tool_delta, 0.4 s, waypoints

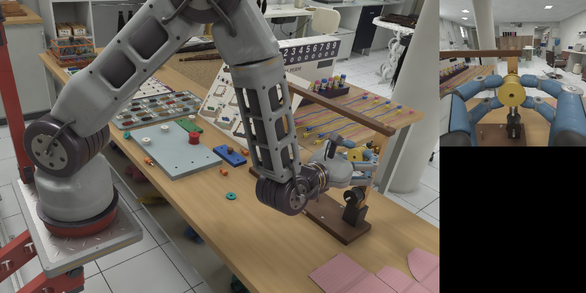R 350 398 679, 80 0 60, 60 -1 -80, 23, tips 19 -21 129, 18 18 130, -18 16 130, -18 -19 131. Base. Camera 648, 4 51 86, 100 -8 0

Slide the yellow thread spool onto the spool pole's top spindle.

R501500527499498500485t500500500i500497499m500498499r500506498 B500501500
